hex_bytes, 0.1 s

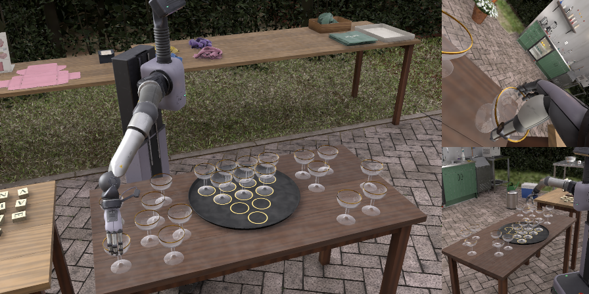R -358 948 1091, 0 100 0, 16 0 -99, 81, tips 13 -8 104, 18 85 105, 3 86 105, -11 84 102. Base. Camera 1055, -1 48 88, 100 3 0

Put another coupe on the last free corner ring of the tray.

8008008008008008002C88008008007F9815808800800800800800800800800800
